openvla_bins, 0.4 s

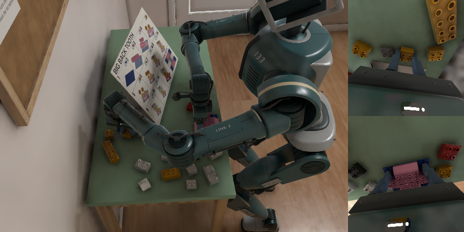R 95 28 1222, 4 66 75, -2 -75 66, 83. L -176 59 1215, 8 50 86, -97 -16 18, 30. Base. Camera 1694, -3 -65 -76

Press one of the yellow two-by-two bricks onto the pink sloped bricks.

121 83 112 128 128 128 193 139 90 88 128 128 128 45 128 128 128
